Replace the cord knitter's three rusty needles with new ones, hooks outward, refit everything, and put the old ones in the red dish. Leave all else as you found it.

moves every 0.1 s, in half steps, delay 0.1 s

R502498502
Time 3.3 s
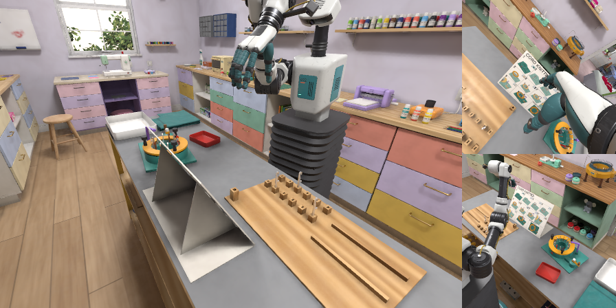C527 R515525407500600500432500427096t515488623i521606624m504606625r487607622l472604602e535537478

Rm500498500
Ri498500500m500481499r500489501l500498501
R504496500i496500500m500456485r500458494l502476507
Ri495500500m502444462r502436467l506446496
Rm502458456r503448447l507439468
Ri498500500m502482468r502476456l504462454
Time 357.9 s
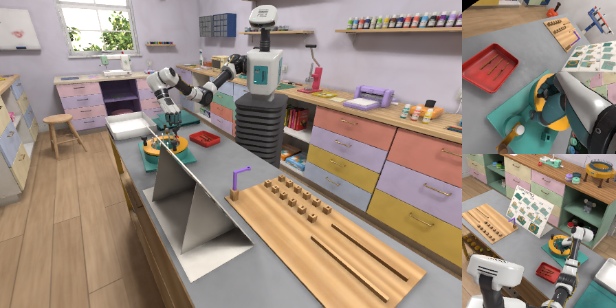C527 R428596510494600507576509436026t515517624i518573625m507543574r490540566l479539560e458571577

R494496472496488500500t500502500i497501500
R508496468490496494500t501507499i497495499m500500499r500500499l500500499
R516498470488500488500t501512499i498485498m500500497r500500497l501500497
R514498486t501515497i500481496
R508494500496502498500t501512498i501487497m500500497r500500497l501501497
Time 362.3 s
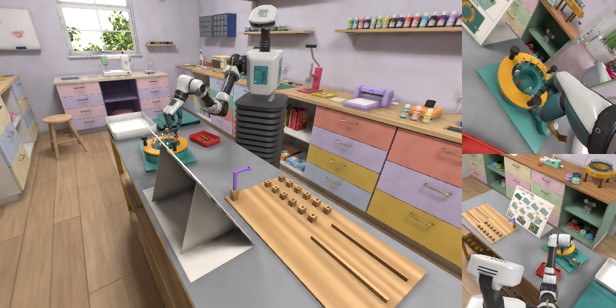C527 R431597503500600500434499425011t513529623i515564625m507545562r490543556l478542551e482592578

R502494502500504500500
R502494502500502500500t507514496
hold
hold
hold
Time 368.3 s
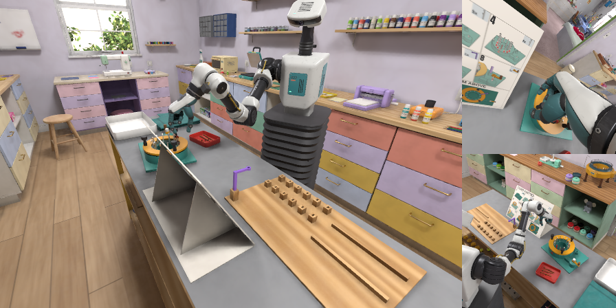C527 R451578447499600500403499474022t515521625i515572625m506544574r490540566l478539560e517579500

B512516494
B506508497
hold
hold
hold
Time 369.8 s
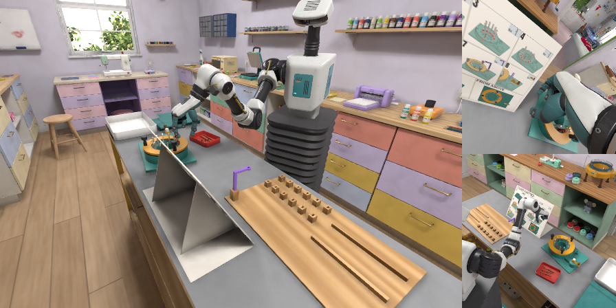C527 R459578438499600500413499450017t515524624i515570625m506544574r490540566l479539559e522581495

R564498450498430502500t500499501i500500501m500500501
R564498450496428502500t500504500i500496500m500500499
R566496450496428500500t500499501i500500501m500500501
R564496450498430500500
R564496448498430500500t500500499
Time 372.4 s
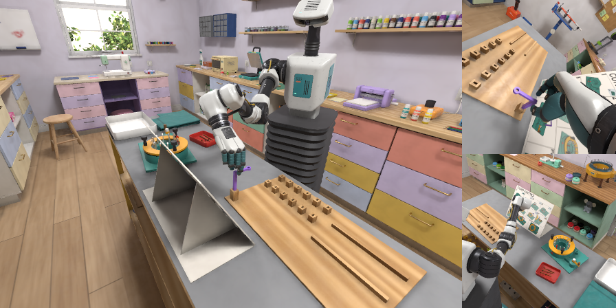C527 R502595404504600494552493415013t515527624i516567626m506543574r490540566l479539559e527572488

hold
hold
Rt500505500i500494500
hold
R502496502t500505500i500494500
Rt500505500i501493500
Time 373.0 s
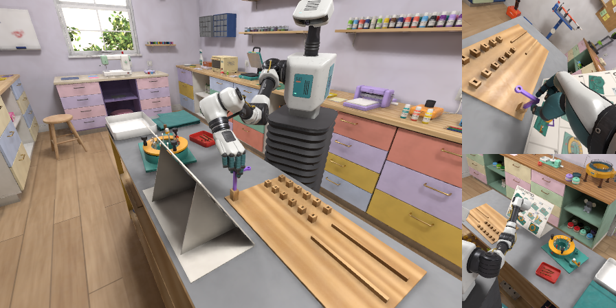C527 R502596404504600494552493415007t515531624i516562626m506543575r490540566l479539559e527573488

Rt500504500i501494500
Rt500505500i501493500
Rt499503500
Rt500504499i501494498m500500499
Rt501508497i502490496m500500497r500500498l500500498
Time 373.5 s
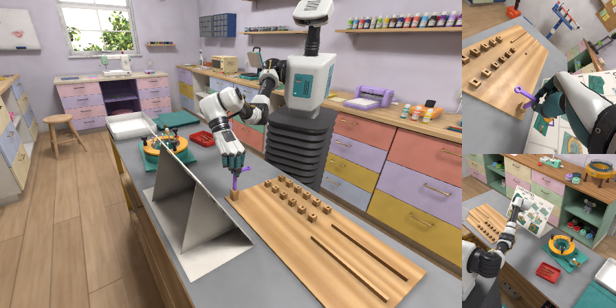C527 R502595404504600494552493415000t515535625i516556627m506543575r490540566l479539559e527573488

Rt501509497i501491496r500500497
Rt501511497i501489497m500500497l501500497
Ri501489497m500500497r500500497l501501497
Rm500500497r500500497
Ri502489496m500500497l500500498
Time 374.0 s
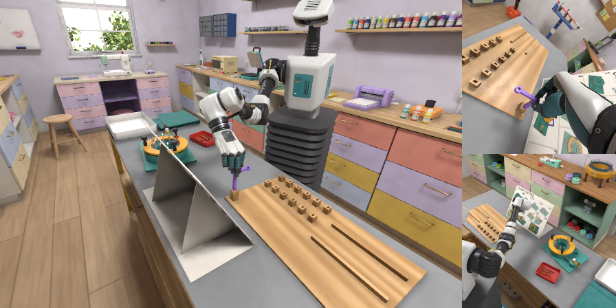C527 R502595404504600494552493415000t515535625i516555626m506544570r490540562l479539556e527573488

Rm500500497r500500497l500500498
R502494500
R502482500m500500497r500501497l500501498
R504466502
R504454502m500500497l500501498
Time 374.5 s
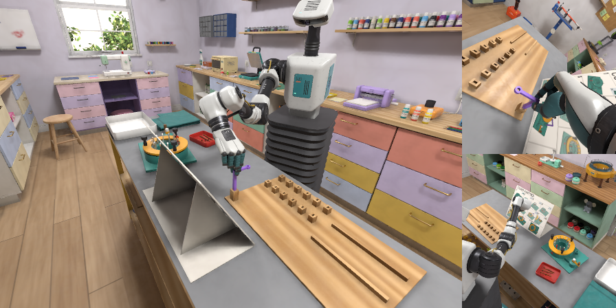C527 R502591404504600494552493415000t515535625i516555626m506544565r490540558l479540552e526571488

R504452500
R502456500m500501498r500501499l500501499
R502462502
R502476502
Rr499502499
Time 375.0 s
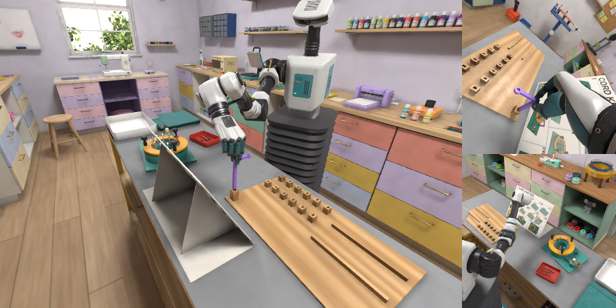C527 R502583404504600494553493415000t515535625i516555626m506545563r490541557l478541551e525567486

hold
hold
R504472502
R502446502
R496424508500502500500
R484420518500506500500
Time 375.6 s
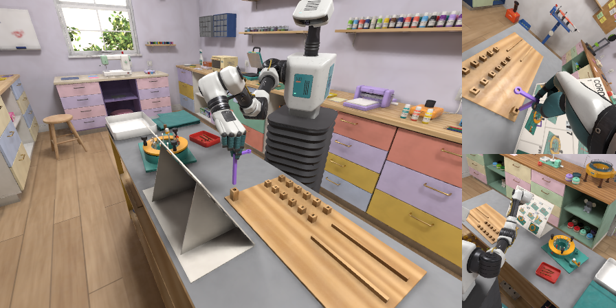C527 R501576404504600494552493415000t515535625i516555626m506545563r490543556l478541551e524562485

R456436544500516500500
R428462568500524500500
R412484582500528500500
R406492586500530500500
R406498588502532500500
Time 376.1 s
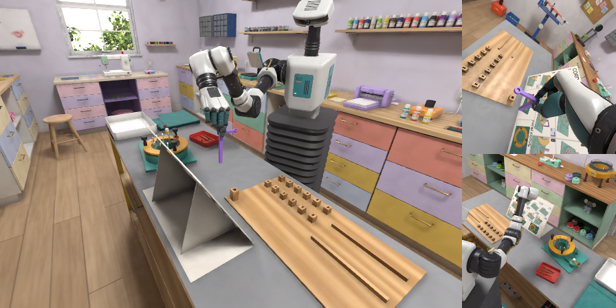C527 R485565419502600493536493407000t515535625i516555626m506545563r490543556l478541551e512567493

R408498588502532498500
R408496586502532498500
R406496588500532500500
R408496586500530500500
R406498588500530500500
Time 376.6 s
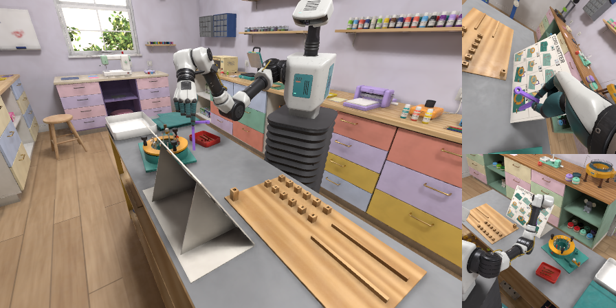C527 R459565443501600493507493401000t515535625i516555626m506545563r490543556l478541551e495573511

R406496588502532500500
R406496588502532500500
R408498584500530500500
R408498586500530500500
R408496586500532502500t502511497i501490497
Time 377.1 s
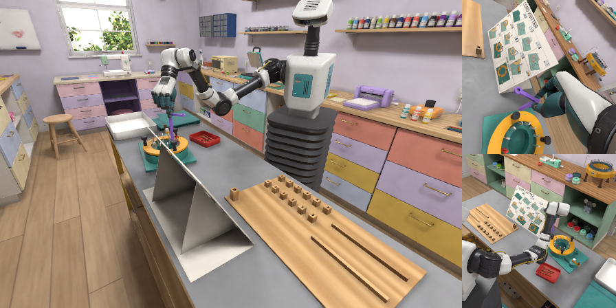C527 R433565466500600493479493403000t515535625i516555626m506545563r490543556l478541551e481570532

R406496588500532502500
R406496588500532500500
R408496586500532500500
R414502580500530502500
R426512570500524502500
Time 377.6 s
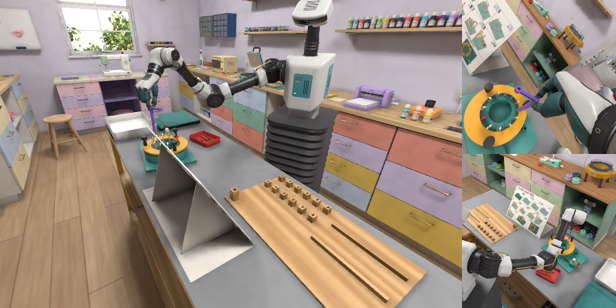C527 R405566491498600494449494414000t515536625i516556627m506545563r490543556l478541551e475564547

R450528550500518502500
R472542530500512502500
R490552512
R498552504
R504548500
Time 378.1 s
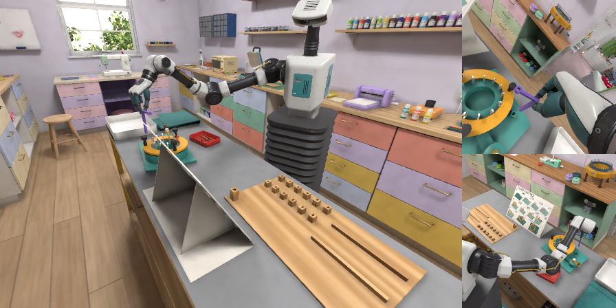C527 R397576498497600494441493419000t515536625i516556627m506545563r490543556l478541551e475566554

R504540500
R504524502
hold
R504496500500500500500
hold
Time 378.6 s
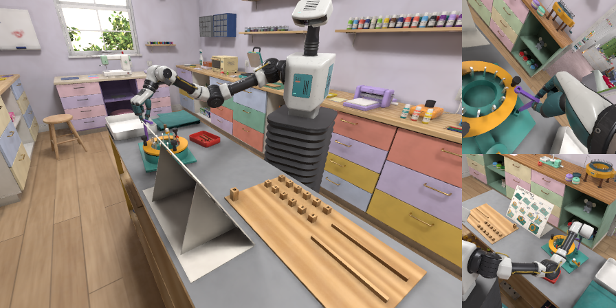C527 R397584498497600494441493419000t515536625i516556627m506545563r490543556l478541551e476569556

hold
hold
hold
R506496508498496500500
R508498512494494500500
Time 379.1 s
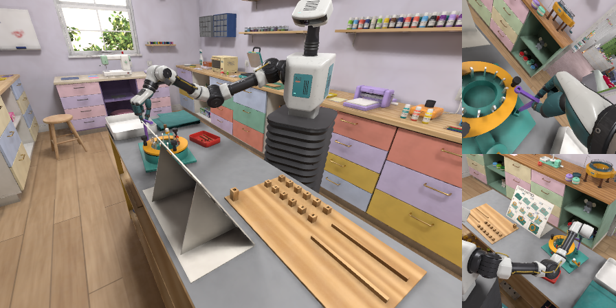C527 R397584499497600494442493419000t515536625i516556627m506545563r490543556l478541551e476569557

R506498510
R504498506498498500500
R504504500
R504512500
R504512500
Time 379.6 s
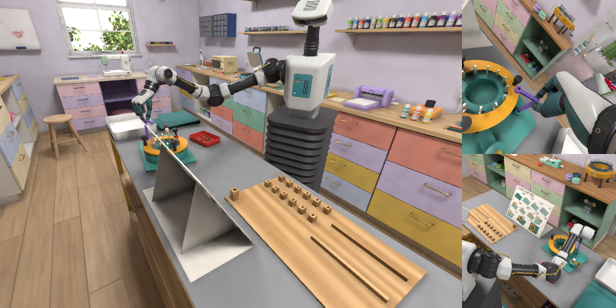C527 R397586500498600491444491418000t515536625i516556627m506545563r490543556l478541551e476569560

R504508502
R504506502
R504506502
R502502500
hold
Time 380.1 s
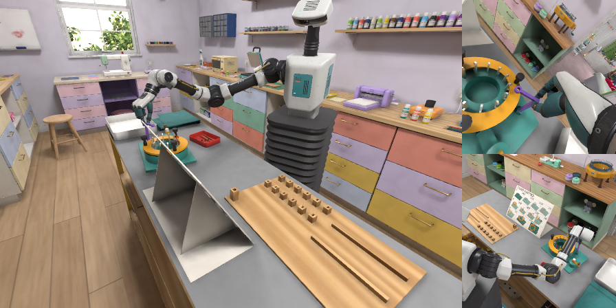C527 R397589500498600491444491418000t515536625i516556627m506545563r490543556l478541551e477570561

hold
hold
R504508502
R504520502
R504522500
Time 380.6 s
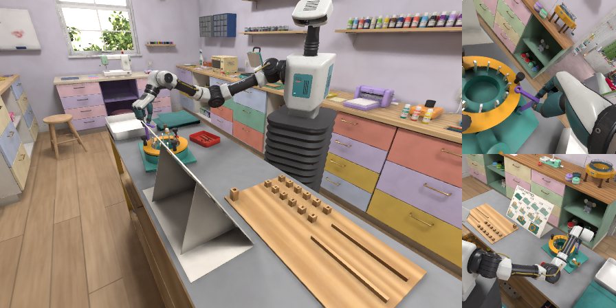C527 R397591500498600491444491418000t515536625i516556627m506545563r490543556l478541551e477571561

R504514500
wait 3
Rt501507498i501491497
Rt500503499i500497499
Rt500499500i500501500
Rt500497500i499503500
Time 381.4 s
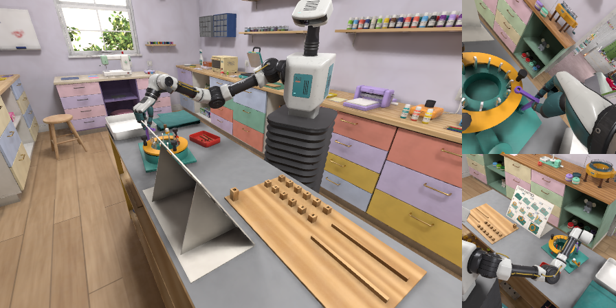C527 R397593500498600491444491418001t515535625i516557627m506545563r490543556l478541551e477572562

Rt500495500i499505500
Rt500489499i499513498m500499505r500498504l500499502
Rt500493500i499510499m500499504r500499503l501498505
Rt500497500i500506499m500499508r500498507l500499504
Rt500501500i500500501
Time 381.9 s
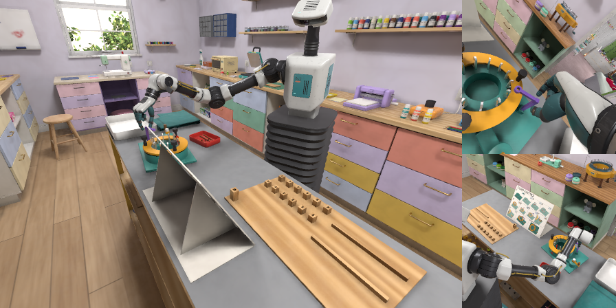C527 R397593500498600491444491418015t515525625i515568625m507543568r490541560l478540555e477572562

Ri500498500m500501504r500500504l500500502
Rm500500502r500500502
Rm500500502r500500502
Rl501500502
R504494500m500500502r500500502
R504476500
R504458500t500497500i500503500l500500501
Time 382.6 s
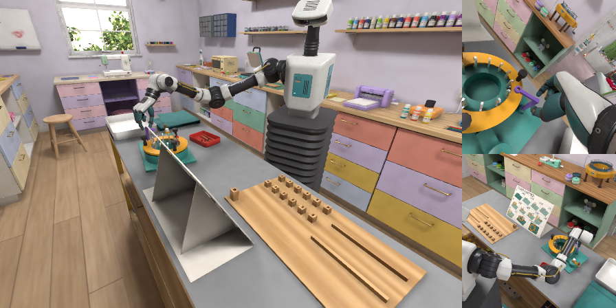C527 R398593500498600491444491418013t515527624i515566625m507543573r490540566l479540558e477572561

R502448502502500500500l500499501
R504452502504500500500t500495500i500506500
R504460500504500500500t500495500i500505500
R504472500504500498500t500495500i500505500
R502480500506500498500t500494500i500506500
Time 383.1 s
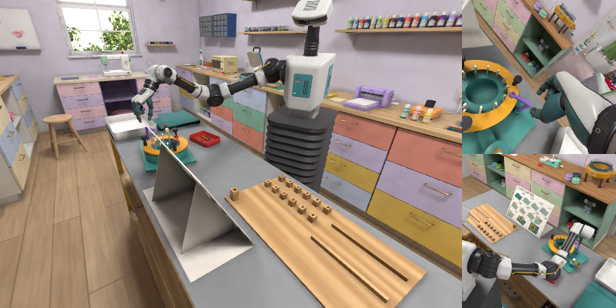C527 R398582500498600493444493417021t515521624i515572625m507543574r490540566l478539559e475568557

R502482500506500498500
R504484500506500500500t500493500i500506500
R504486500506500500500t500495500
R504486500t500493500i500506500
R504488500504500498500
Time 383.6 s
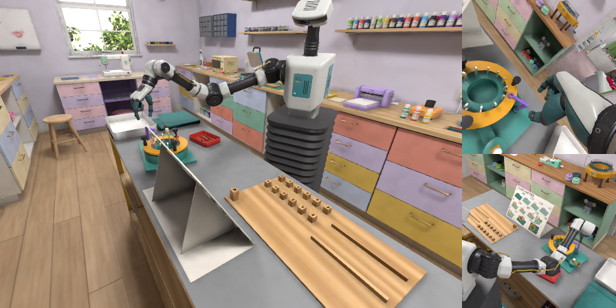C527 R397579500499600499444498417034t515513624i515580625m507543574r490540566l478539559e475565551

hold
hold
Ri500501500
hold
hold
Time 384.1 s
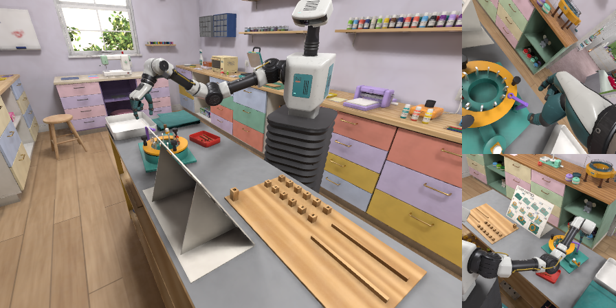C527 R397578500500600500444500417040t515509624i515584625m507543574r490540566l478539559e475565550

hold
hold
hold
hold
hold
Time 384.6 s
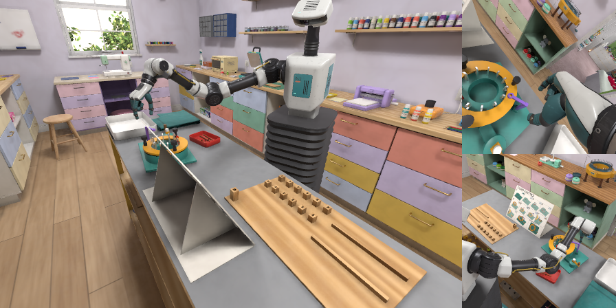C527 R397578500500600500444500417040t515509624i515584625m507543574r490540566l478539559e475565550

done
